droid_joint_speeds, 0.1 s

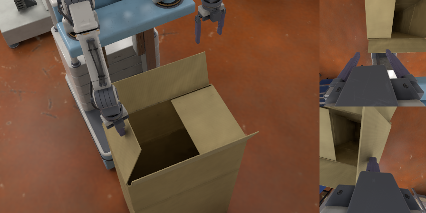R joints 8 40 102 8 43 -18, 709 -222 960, -6 11 -99, 5 -99 -11, 0. L joints 3 2 126 0 52 -3, 576 199 1114, 0 0 -100, 0 -100 0, 80. Torso joints 780. Camera 1426 -381 2109, -53 23 -81, 45 89 -4

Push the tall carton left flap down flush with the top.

[-0.41, 0.30, -0.04, 0.11, -0.30, 0.29, 1.00, 0.00, 0.00, 0.00, 0.00, 0.00, 0.00, 0.00, 0.000]
